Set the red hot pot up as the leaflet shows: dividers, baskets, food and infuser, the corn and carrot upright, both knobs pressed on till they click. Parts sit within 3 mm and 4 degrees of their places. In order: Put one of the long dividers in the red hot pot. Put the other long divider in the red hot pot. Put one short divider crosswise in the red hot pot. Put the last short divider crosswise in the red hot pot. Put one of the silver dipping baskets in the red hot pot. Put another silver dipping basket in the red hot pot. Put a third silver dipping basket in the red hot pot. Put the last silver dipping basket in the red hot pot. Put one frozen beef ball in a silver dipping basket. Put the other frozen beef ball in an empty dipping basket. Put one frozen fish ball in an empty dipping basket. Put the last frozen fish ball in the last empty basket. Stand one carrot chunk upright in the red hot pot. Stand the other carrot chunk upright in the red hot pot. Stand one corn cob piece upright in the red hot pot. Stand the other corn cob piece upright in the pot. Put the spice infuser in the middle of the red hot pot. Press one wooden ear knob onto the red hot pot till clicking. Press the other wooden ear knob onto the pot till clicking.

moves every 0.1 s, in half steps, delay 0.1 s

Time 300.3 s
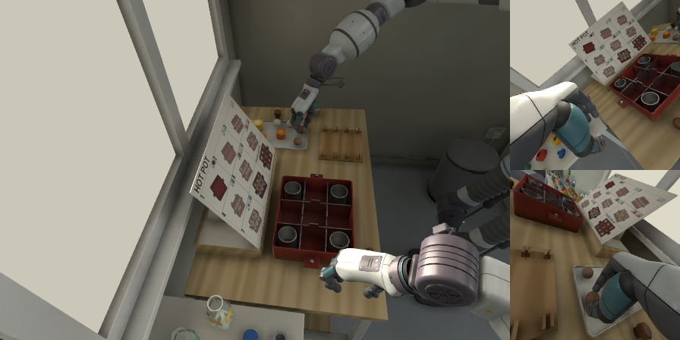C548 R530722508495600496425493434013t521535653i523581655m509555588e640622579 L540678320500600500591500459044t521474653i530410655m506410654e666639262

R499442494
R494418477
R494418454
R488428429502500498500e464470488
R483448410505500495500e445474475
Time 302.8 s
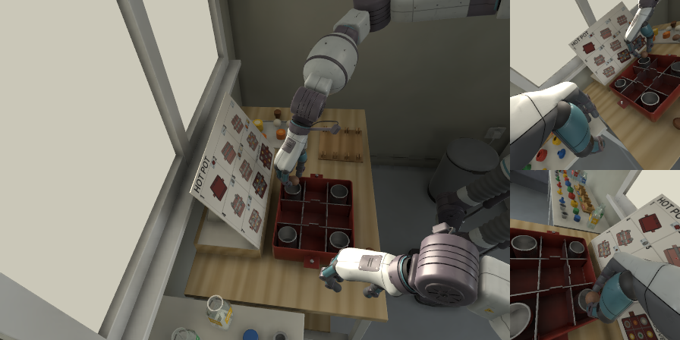C548 R514700420511599510426515435013t521535653i523581655m509555588e588616525 L540678320500600500591500459044t521474653i530410655m506410654e666639262

R498528500
R498524500i500498500m500500499
R500516502t500501500i500499500m500500499
Rt500499500i500501500m500500501
Rm500500501
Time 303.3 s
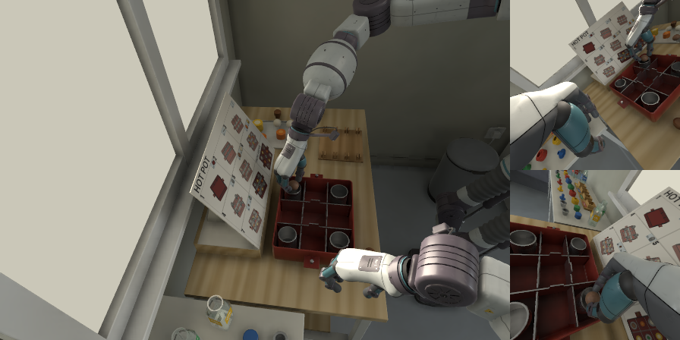C548 R514706419511599510426515435013t521535653i523581655m509555587e588620524 L540678320500600500591500459044t521474653i530410655m506410654e666639262

Rt500499500i500501500
Rt500496500i499504500m500500502
Rt500496500i499505500m500500503
hold
Rt500498500m500500502
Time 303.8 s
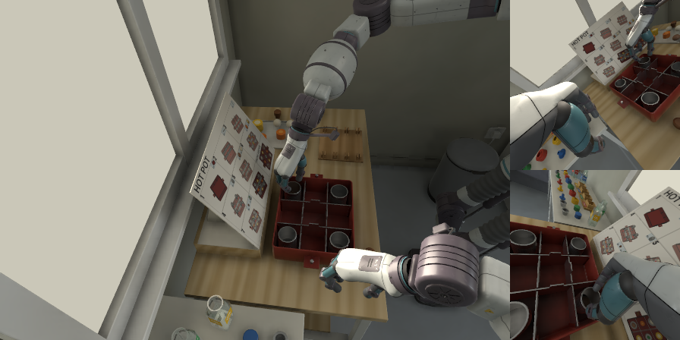C548 R514705419510599510426515435018t521531653i523585655m509555590e588620524 L540678320500600500591500459044t521474653i530410655m506410654e666639262

Rm500500502
hold
hold
hold
hold
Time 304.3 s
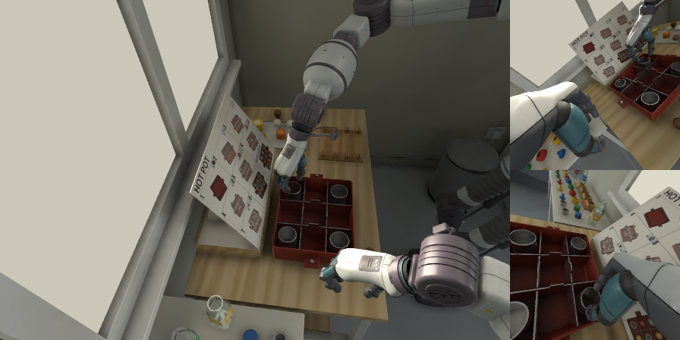C548 R514705419510599510426515435021t521529653i522587655m509555592e588620524 L540678320500600500591500459044t521474653i530410655m506410654e666639262

hold
hold
hold
hold
R500498502
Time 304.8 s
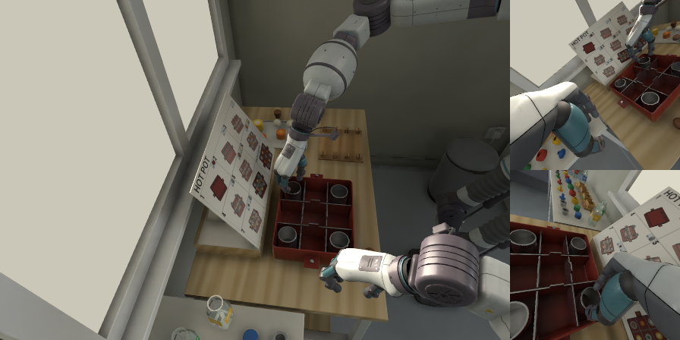C548 R514705420510599510426515435021t521529653i522587655m509555592e588620524 L540678320500600500591500459044t521474653i530410655m506410654e666639262

R502486512
R503474529t500499500i500501500
R508474562497500504500t500497500i499503500e525478557
R513482591495500505500e541482584
R516488610493500507500i500502500e554490598
